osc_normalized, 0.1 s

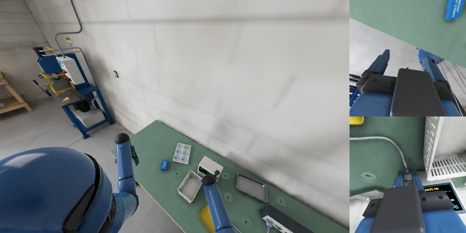R 542 -32 864, 37 -8 -92, 22 98 0, 24. L 386 512 1032, 0 0 -100, 0 -100 0, 94. Base. Camera 108 38 1784, 71 34 -62, 43 -90 0

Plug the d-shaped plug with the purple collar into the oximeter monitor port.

[0.016, -0.004, 0.001, 0.000, 0.000, 0.000, 0.99, 0.000, 0.000, 0.000, 0.000, 0.000, 0.000, -1.00, 0.000, 0.000, 0.000]
